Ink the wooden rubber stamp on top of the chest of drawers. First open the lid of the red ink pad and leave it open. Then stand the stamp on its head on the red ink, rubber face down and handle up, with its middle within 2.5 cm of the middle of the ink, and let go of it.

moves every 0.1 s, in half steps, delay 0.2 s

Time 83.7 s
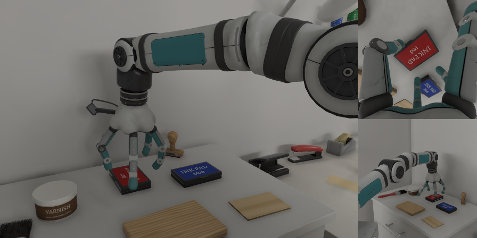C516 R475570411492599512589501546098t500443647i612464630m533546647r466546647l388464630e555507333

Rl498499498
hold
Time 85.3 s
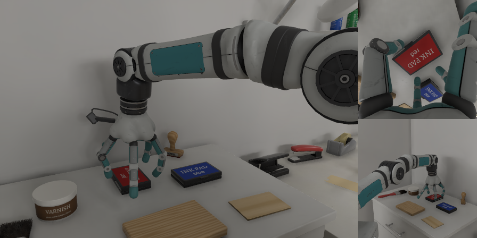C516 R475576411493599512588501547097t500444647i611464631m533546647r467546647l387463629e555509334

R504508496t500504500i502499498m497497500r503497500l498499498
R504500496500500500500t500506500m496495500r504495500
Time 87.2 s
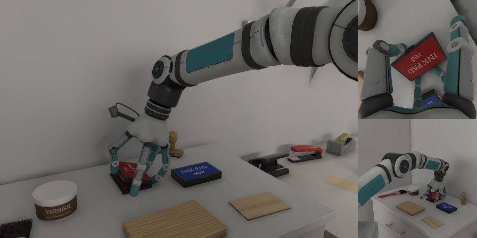C516 R476577411464593495583535544080t500452646i597469642m527539646r473539646l404469642e564498338

hold
hold
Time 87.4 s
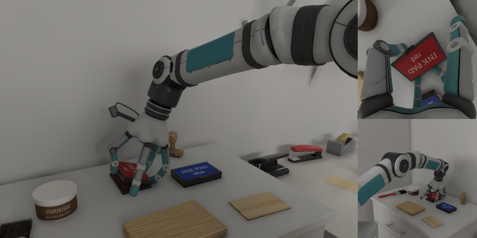C516 R476577411463593496583535544079t500452646i596469642m527539646r473539646l405469643e564498338

hold
R500500498m498492499r501492499
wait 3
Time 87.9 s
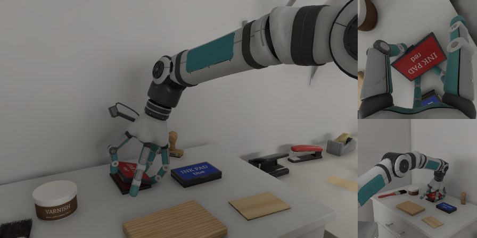C516 R475577411463593496583535544079t500452646i596469642m527539646r472539646l405469643e564498338

R502498498t500505499m499496499r501496499l498499499
R502496498t500501500m500500501r501500500l499500500
R500496496t500499500m500501500r500501500
R498494496502500498500m501501500r499501500
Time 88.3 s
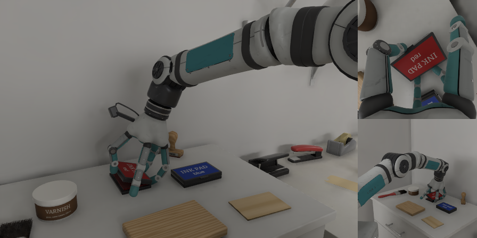C516 R475577411463593496583535544080t500451647i596469642m527538646r472539646l405469643e564498338

R498490496508496486500t500499500
R496490494513494474500t500499500i501500499m502501500r498501500l498499499
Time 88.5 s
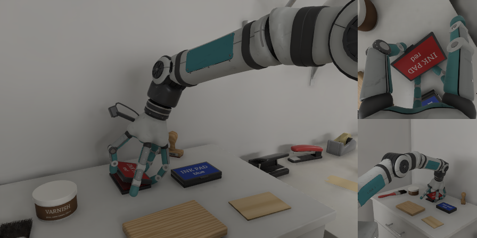C516 R475577411463593496583535544081t500450647i596469642m527539647r472539646l404469643e564498338

R496496492517498467500t500497500i503499498m503503500r497503500l496498497
R498502492519502467500t500500499m501501500r499501500
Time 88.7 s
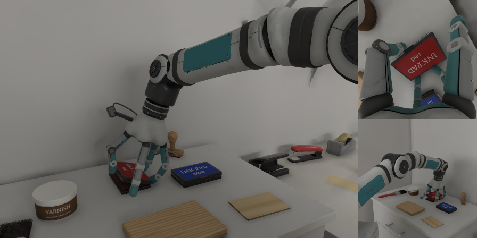C516 R475577411467595497584530546083t500449647i596469642m528540647r472540646l406470644e563500337

R502502494519506471500t500501500i505498497l494498496
R506502494521506473500i515495488m499498500r501499500l484495487
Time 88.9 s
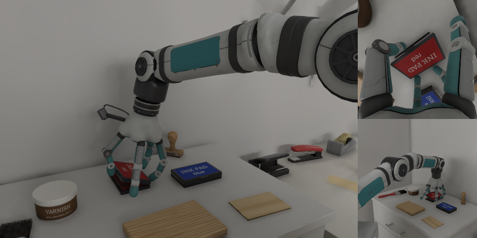C516 R475576411476597501585521548084t500449647i596469642m528540646r471541646l405469643e559505336

R508496494521504477500i513496489m500499500
R508490496519504481500t500505500i508497493m498496500r503496500l491497493
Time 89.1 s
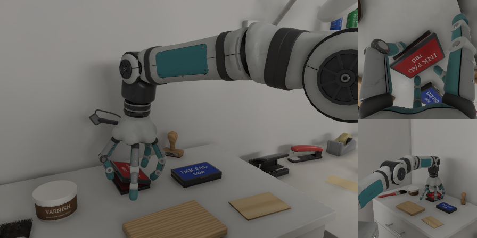C516 R475577411490599510588504547086t500449646i600468640m529541647r470542646l402468641e555509335

R508490498514504488500t500503500i504499496m499498500r501498500l494498495
R508492498t500505500m497496500r502496500
